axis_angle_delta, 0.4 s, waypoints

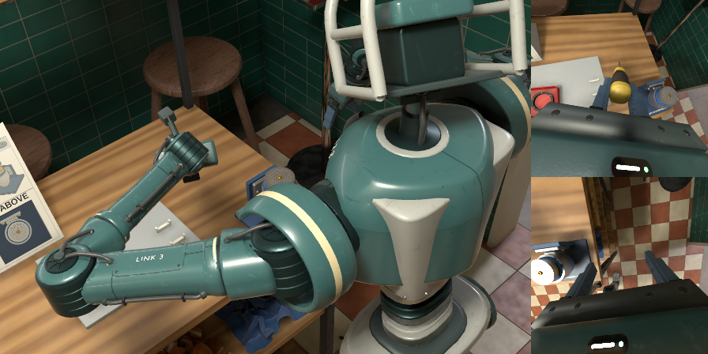R 447 -300 190, 28 3 -96, 8 -100 -1, 86. L 488 107 268, 62 -34 -71, -46 -89 2, 29. Base. Camera -403 612 1172, 57 -45 -69, -66 -75 -5

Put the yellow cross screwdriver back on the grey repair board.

right position: 0.0 0.0 0.0
left position: 0.2 4.0 -9.9; rotation: -0.27 -0.82 0.50 25.6; gripper: 0.0
base: 0.0 0.0 0.0
